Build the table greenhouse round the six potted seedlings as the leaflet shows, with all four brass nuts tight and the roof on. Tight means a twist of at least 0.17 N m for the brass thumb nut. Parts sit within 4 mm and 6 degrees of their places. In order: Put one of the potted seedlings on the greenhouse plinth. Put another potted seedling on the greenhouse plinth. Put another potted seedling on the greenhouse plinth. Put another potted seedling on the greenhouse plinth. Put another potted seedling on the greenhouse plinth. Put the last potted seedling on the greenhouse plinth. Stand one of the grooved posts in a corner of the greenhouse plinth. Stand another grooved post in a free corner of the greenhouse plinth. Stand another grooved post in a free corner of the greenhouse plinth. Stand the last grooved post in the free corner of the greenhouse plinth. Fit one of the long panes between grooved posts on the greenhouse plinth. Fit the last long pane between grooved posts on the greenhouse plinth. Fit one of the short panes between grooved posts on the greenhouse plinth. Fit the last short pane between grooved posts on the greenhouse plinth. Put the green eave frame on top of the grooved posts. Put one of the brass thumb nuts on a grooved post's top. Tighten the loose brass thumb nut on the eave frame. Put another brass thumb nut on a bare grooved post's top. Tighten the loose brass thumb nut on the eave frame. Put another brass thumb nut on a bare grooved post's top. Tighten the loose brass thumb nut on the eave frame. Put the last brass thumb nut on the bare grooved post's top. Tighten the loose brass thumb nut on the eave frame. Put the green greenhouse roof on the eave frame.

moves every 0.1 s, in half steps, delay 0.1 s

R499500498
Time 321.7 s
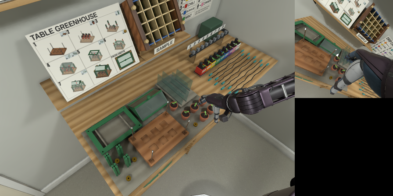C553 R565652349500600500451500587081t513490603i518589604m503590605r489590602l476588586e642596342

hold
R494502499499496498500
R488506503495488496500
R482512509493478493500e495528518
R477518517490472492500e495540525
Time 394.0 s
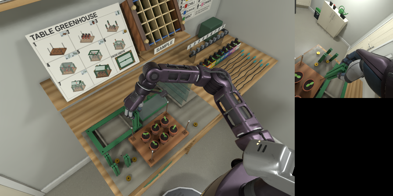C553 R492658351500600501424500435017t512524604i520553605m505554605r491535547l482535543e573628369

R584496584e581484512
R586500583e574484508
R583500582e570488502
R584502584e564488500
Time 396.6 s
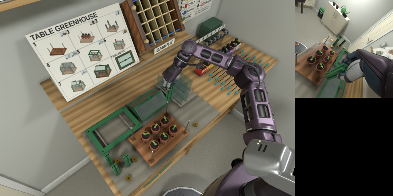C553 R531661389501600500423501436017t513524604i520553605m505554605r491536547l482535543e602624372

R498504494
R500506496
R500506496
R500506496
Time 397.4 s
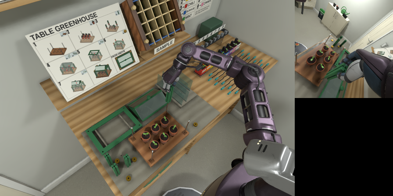C553 R530663388500600499424500435017t513524604i520553605m505554605r491536547l482535543e602626372

hold
hold
R498516497
R498536497
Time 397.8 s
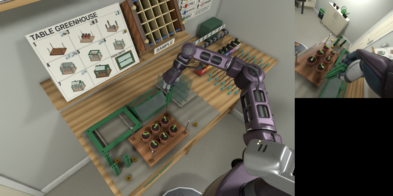C553 R530664388500600500424500435017t513524604i520553605m505554605r491536547l482535543e602626372

R501558497e505520504
R501576497
R499584498
R499578498
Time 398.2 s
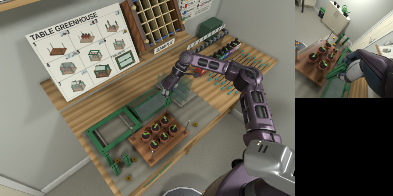C553 R530676388501600499424500435017t513524604i520553605m505553605r491536547l482535543e603630373

R501576497
R500574496e495530503
R500560496
R501540497
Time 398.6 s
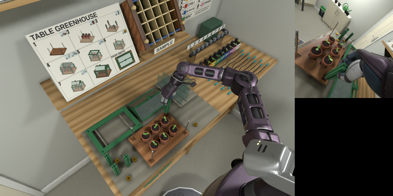C553 R530692388501600499424500435017t513524604i520553605m505553605r491536547l482535543e603637374

R501518497
R501506497
hold
hold
hold
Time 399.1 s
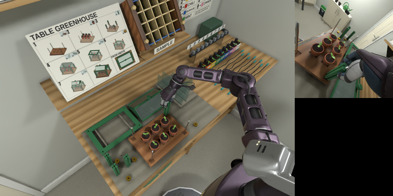C553 R530696388500600499424500435017t513524604i520553605m505553605r491536547l482535543e602639374

hold
R500500496
R500504496
R501506497500502500500
R501506497
R500506496
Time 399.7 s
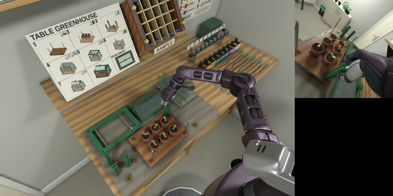C553 R530697388500600499423500436017t513524604i520553605m505553605r491536547l482535543e602640374

R500504496
hold
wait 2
Rt501507499i500496499m500497499
R500496496t501500500i500499500m500499500
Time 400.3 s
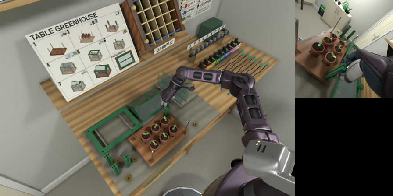C553 R530698388500600499423500436017t513524604i520553605m505553605r491536547l482535543e602640374

Rt500498500i500502500m500502500
R501496497t500497500i500505500m500504500
Rt500495500i500508500m500508500r500500501l500500501
R499498498m500506500r500499504l501497503
